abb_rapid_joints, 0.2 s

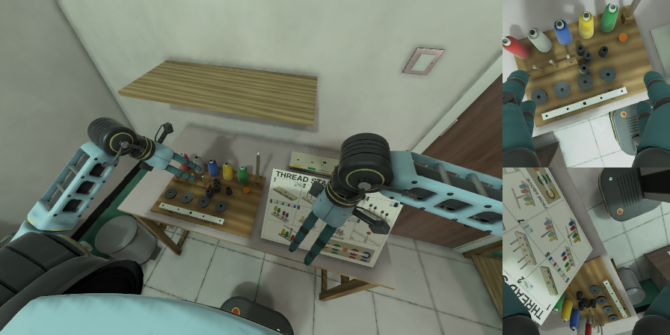R joints 84 36 -82 125 -92 96 111, 348 -73 324, 0 0 -100, -92 39 0, 112, tips 19 -95 113, 19 93 114, -19 93 114, -19 -93 114. L joints -18 49 29 130 -119 87 -89, 423 371 302, 48 -13 -86, -26 -97 0, 112, tips 19 66 131, 19 -66 131, -19 -66 131, -19 66 131. Torso joints 845. Base. Head 19 49. Camera 126 26 742, 62 21 -76, 32 -95 0
T_ROB_R: MoveAbsJ [84.1,36.3,-82.2,124.8,-91.8,96.0,111.0], vmax, fine, tool0;
T_ROB_R: g_MoveTo 111.7;
T_ROB_R: Set_thumb [18.6,-94.5,112.9];
T_ROB_R: Set_index [18.6,93.5,113.5];
T_ROB_R: Set_middle [-18.6,93.5,113.5];
T_ROB_R: Set_ring [-18.6,-93.5,113.5];
T_ROB_L: MoveAbsJ [-17.8,49.3,28.8,130.3,-119.2,87.3,-88.9], vmax, fine, tool0;
T_ROB_L: g_MoveTo 111.7;
T_ROB_L: Set_thumb [18.6,66.1,131.0];
T_ROB_L: Set_index [18.6,-66.1,131.0];
T_ROB_L: Set_middle [-18.6,-66.1,131.0];
T_ROB_L: Set_ring [-18.6,66.1,131.0];
Set_torso [845.1];
Set_base [0.0,0.0,0.0];
Set_head [18.7,49.3];

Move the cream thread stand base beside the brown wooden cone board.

T_ROB_R: MoveAbsJ [83.9,36.7,-82.2,124.7,-91.8,95.9,110.5], vmax, fine, tool0;
T_ROB_R: Set_thumb [18.6,-94.8,113.0];
T_ROB_R: Set_index [18.6,94.4,112.6];
T_ROB_R: Set_middle [-18.6,94.4,112.6];
T_ROB_R: Set_ring [-18.6,-94.4,112.6];
T_ROB_L: MoveAbsJ [-17.3,49.6,28.1,130.1,-119.3,87.2,-88.6], vmax, fine, tool0;
T_ROB_L: Set_ring [-18.6,66.2,131.0];
Set_base [5.8,-5.8,1.5];
